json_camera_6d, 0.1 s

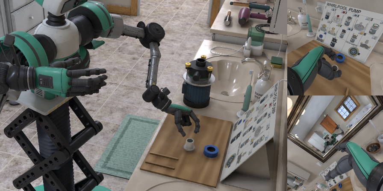R -145 -75 1076, 74 -28 61, 67 35 -65, 96, tips 15 -12 123, 21 106 124, 4 106 125, -13 107 122, -28 104 102. L 189 147 1676, 31 93 -19, -89 22 -39, 45, tips 15 -16 124, 23 -76 125, 6 -76 125, -10 -41 66, -22 -40 59. Base. Camera 1077, 4 -86 -51
{"right": {"position": [-0.145, -0.075, 1.076], "rotation": [0.025, -0.894, -0.447, 0.673, 0.345, -0.654], "gripper": 0.096, "thumb": [0.015, -0.012, 0.123], "index": [0.021, 0.106, 0.124], "middle": [0.004, 0.106, 0.125], "ring": [-0.013, 0.107, 0.122], "little": [-0.028, 0.104, 0.102]}, "left": {"position": [0.189, 0.147, 1.676], "rotation": [0.327, -0.289, -0.900, -0.893, 0.217, -0.394], "gripper": 0.045, "thumb": [0.015, -0.016, 0.124], "index": [0.023, -0.076, 0.125], "middle": [0.006, -0.076, 0.125], "ring": [-0.010, -0.041, 0.066], "little": [-0.022, -0.040, 0.059]}, "base": [0.000, 0.000, 0.000]}

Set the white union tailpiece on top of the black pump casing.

{"right": {"position": [-0.145, -0.076, 1.077], "rotation": [0.024, -0.894, -0.447, 0.674, 0.345, -0.654], "gripper": 0.096, "thumb": [0.015, -0.012, 0.123], "index": [0.021, 0.106, 0.124], "middle": [0.004, 0.106, 0.125], "ring": [-0.013, 0.107, 0.122], "little": [-0.028, 0.104, 0.102]}, "left": {"position": [0.187, 0.160, 1.682], "rotation": [0.336, -0.290, -0.896, -0.888, 0.219, -0.404], "gripper": 0.045, "thumb": [0.015, -0.016, 0.124], "index": [0.023, -0.076, 0.125], "middle": [0.006, -0.077, 0.125], "ring": [-0.010, -0.041, 0.066], "little": [-0.021, -0.040, 0.059]}, "base": [0.000, 0.000, 0.000]}
